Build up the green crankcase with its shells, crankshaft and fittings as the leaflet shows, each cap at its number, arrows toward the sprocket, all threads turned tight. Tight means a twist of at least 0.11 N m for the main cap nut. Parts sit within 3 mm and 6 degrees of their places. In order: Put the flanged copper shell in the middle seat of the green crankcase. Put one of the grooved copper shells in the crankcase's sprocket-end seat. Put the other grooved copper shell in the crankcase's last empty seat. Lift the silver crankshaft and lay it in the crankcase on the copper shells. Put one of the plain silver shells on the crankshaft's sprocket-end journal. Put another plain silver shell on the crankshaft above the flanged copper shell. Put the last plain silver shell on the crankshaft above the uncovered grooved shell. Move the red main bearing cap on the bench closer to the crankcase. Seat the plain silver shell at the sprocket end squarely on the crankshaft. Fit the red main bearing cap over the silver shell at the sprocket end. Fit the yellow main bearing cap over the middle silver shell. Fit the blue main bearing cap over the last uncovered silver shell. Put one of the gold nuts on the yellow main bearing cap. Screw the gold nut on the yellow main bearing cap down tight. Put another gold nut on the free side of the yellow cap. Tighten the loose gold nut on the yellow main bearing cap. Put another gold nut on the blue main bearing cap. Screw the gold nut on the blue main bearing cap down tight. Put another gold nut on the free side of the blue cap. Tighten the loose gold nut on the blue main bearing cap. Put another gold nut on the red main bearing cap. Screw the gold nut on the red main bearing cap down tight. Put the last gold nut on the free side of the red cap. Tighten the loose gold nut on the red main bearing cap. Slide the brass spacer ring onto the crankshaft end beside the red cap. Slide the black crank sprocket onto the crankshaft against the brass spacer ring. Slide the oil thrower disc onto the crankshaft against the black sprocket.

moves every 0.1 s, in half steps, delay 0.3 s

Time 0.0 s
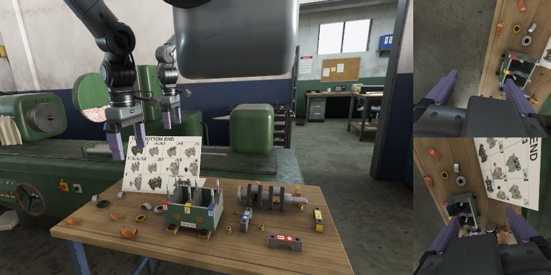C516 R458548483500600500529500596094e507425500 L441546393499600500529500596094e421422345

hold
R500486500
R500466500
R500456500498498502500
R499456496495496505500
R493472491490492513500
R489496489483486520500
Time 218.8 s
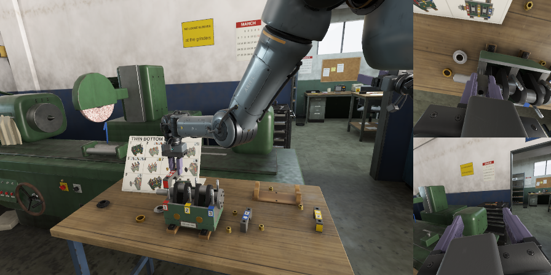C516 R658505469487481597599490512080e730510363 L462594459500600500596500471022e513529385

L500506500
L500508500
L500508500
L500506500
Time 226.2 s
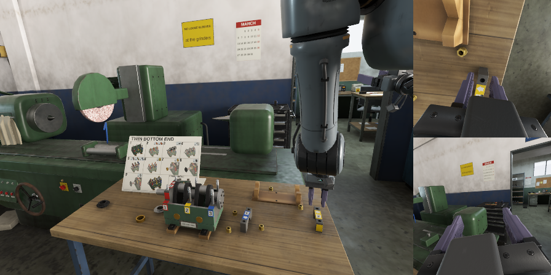C516 R658505469487481597599490512080e730510363 L601625436499600500594501465034e558541363

L504524503
L506530503
L504532501
L500530500
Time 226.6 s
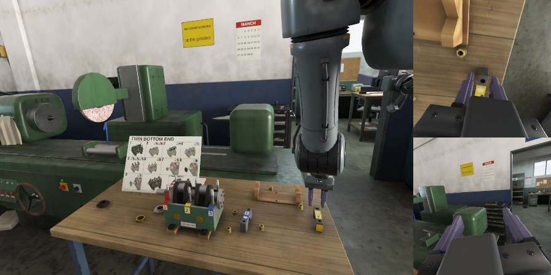C516 R658505469487481597599490512080e730510363 L601627437500600500594500465041e559540363

L498522500e495500509
L500512498e491500505
hold
hold
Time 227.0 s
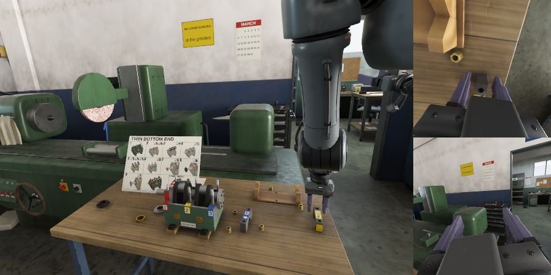C516 R658505469487481597599490512080e730510363 L602633437500600500594500465044e561539366

hold
L498500500500500500460
L500500500500500500460
L500500500500500500460
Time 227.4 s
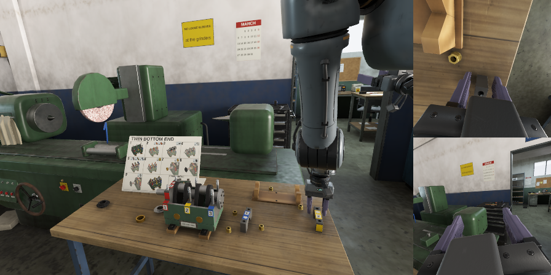C516 R658505469487481597599490512080e730510363 L602634437500600500594500465044e560539367

hold
L500500500500500500472
hold
L500496500
L500482502
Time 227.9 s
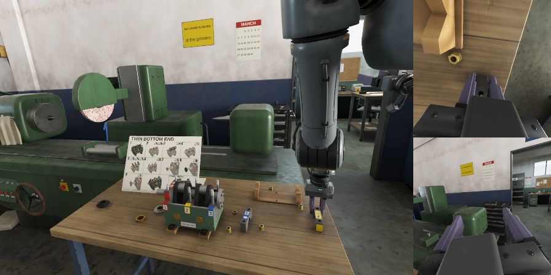C516 R658505469487481597599490512080e730510363 L602634437500600500594500465026e560539367

L494472501
L477458503
L455450506500500500500
L432448509500498500500
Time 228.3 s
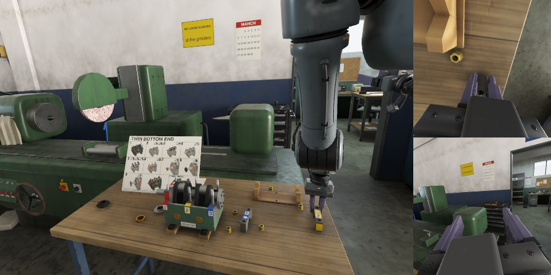C516 R658505469486481597599490512080e730510363 L601631437500600500594500465022e559540365

L418448511
L412452513
L410454512
L410456512500498502500
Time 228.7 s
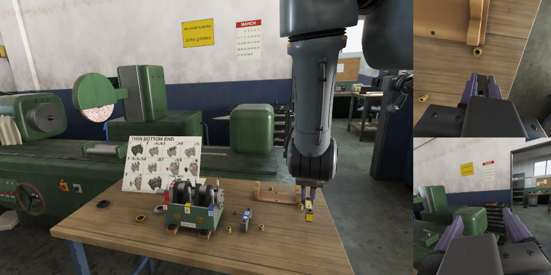C516 R658505469486481597599490512080e730510363 L587620439501600501594500466022e550543358

L408458512
L408458512498498500500
L408458512498498500500
L410458512
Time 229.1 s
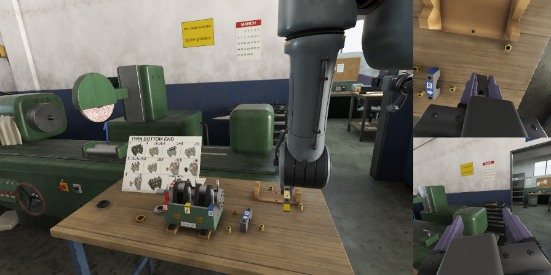C516 R658505469486481597599490512080e730510363 L570612441500600501594500466022e545544354

L408460512498498502500
L408460512
L408460512500498500500
L407460514500496500500
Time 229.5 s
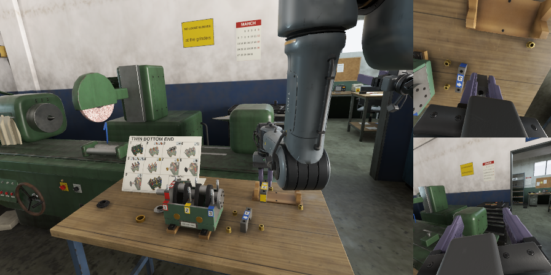C516 R658505469486481597599490512080e730510363 L546602444501600501594499467022e542544352

L408462512
L405462514
L403464514500498502500
L404466512
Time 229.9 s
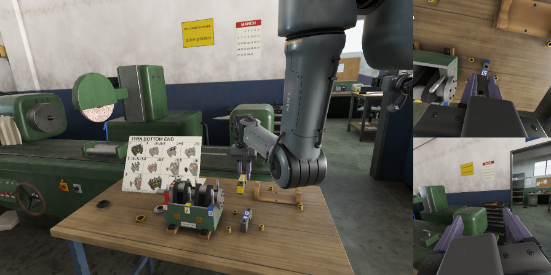C516 R658505469486481597599490512080e730510363 L528595446501600501595499469022e542544355

L404468512498498502500
L401472513498498502500
L403476514
L414490511
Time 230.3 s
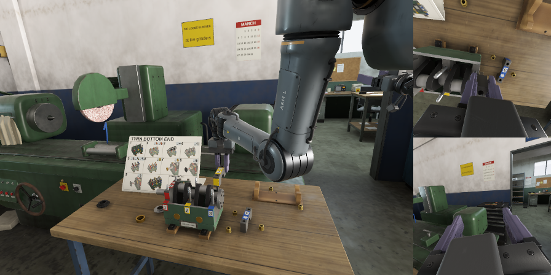C516 R658505469486481597599490512080e730510363 L505587449501600501595500470022e537542364

L428504509498498502500
L455516506
L482522502
L498514500500500500500
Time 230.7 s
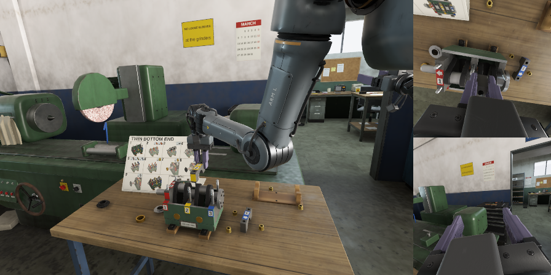C516 R658505469486481597599490512080e730510363 L486586452501600501596500471022e529539372

L500504500
hold
hold
L500496500
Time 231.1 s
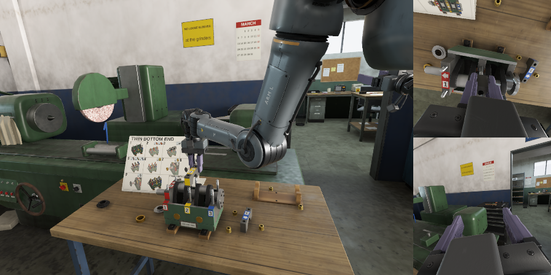C516 R658505469487481597599490512080e730510363 L483589452501600501596500471022e527538373

L500496500498500502500
L500498500
L500504500498498502500
L500506502
L500506502498500502500
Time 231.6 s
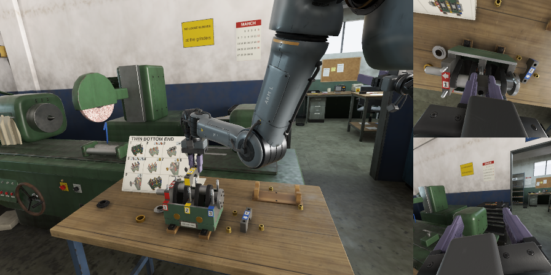C516 R658505469487481597599490512080e730510363 L483589452500600501596500471022e527538373

L500506500
L498508498
L498510500
L500508500
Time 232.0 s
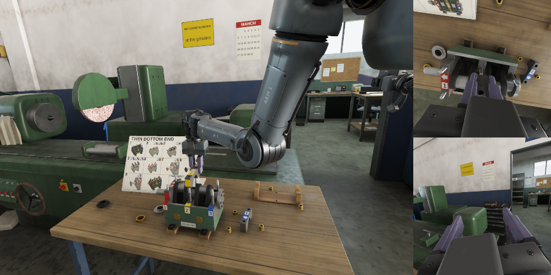C516 R658505469487481597599490512080e730510363 L483591452500600500596501472022e527538372

L500508500
L500508500
L500508500
L500506500
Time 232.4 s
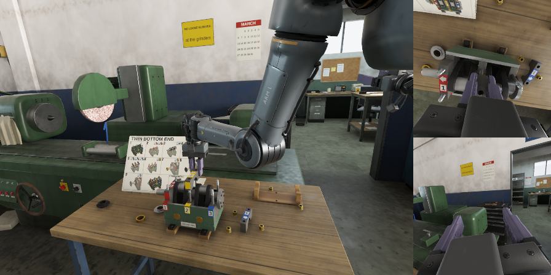C516 R658505469487481597599490512080e730510363 L483593452499600500596501471022e527538372

L500508500
L500508500
L500508500
L500508500
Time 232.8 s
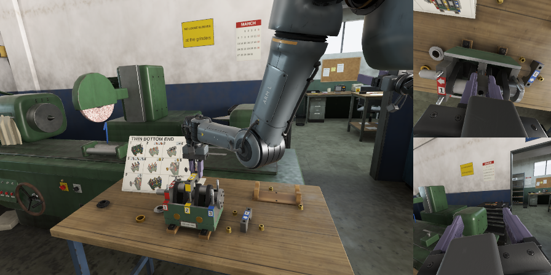C516 R658505469487481597599490512080e730510363 L483596452499600500596501471022e526538372

L500508500
L500506500
L500506500
L500508500
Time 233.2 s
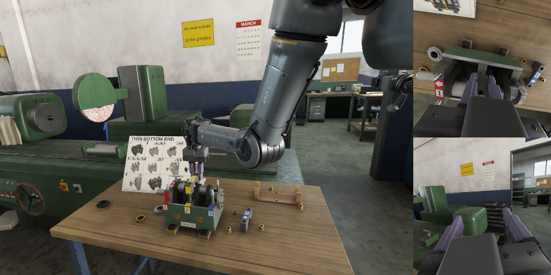C516 R658505469487481597599490512080e730510363 L483599452499600500596501471022e526538372

L500508500
L500508500
L500508500
L500508500
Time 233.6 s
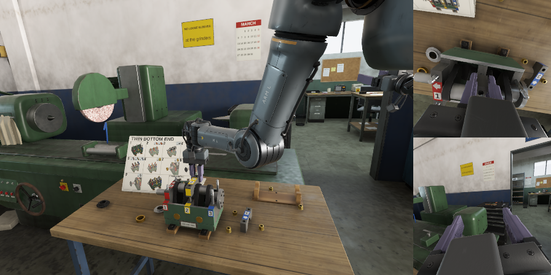C516 R658505469487481597599490512080e730510363 L483600452499600500596501471022e526538372

L500508500
L500508500
L500508500
L498508500
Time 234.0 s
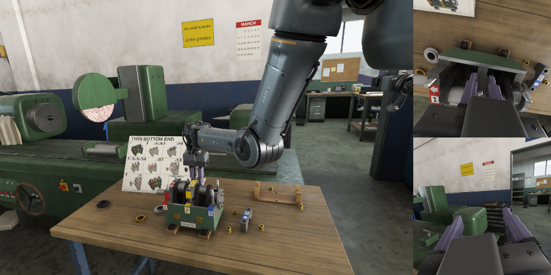C516 R658505469487481597599490512080e730510363 L483603452499600500596501471022e525538372

L498506500
L500506500
L500504500
hold
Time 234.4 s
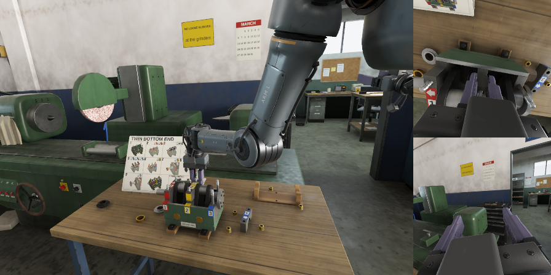C516 R658505469487481597599490512080e730510363 L483606452500600500596501471022e525538372

hold
L500502500500500500512
hold
hold
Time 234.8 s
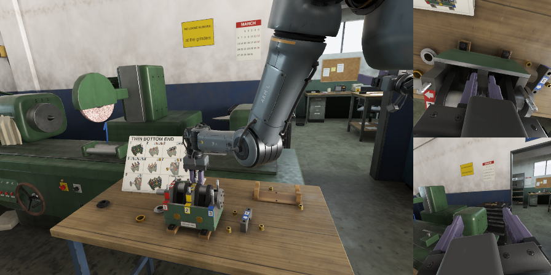C516 R658505469487481597599490512080e730510363 L483607452499600500596501471022e525538373

hold
hold
hold
L500496498
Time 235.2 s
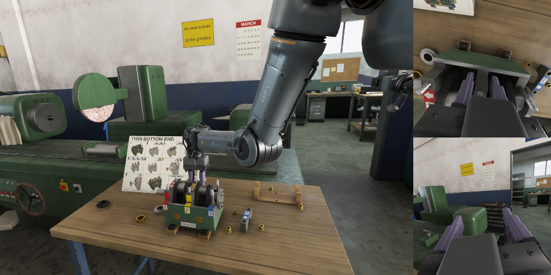C516 R658505469487481597599490512080e730510363 L483607452500600500596500471034e525538373

L500480498
L500462500
L500446502
L502442500
L508450497
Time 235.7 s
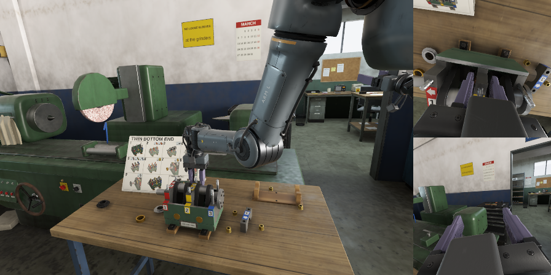C516 R658505469487481597599490512080e730510363 L483604452499600500596501472034e525538372

L523460495498502500500
L550476488498504500500
L577490482500506498500
L594504478500506498500
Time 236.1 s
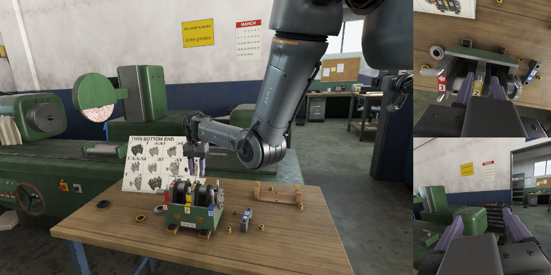C516 R658505469487481597599490512080e730510363 L485592451499600500596501471034e527539372

L598510478500506500500
L596516478500506500500
L594526478500506500500
L589540479498506498500
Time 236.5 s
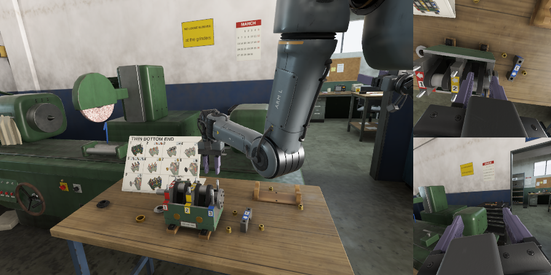C516 R658505469487481597599490512080e730510363 L502590447500600500594500467034e535542365

L581552480498506498500
L569568485500506500500
L552582487
L536588491500502498500
